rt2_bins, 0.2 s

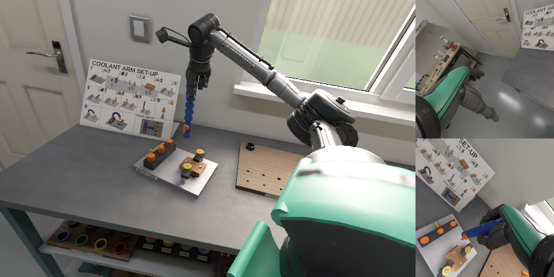R 515 -536 263, -6 8 -99, 64 -76 -10, 23, tips 15 26 124, 24 64 125, 6 63 126, -10 43 56, -22 42 50. L 556 -38 488, 0 0 -100, -100 0 0, 96, tips 15 12 123, 21 -106 124, 4 -106 125, -13 -107 122, -28 -104 102. Base. Head -53 26. Camera 135 -74 488, 45 -72 -53, -79 -60 14

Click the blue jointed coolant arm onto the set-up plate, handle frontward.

0 147 158 130 129 128 124 235 128 128 128 128 128 128 128 128 128 128 128 128 128 128 128 128 128 128 128 128 128 0 128 128 128 128 128 128 128 128 128 128 128 128 128 128 128 128 128 128 128 128
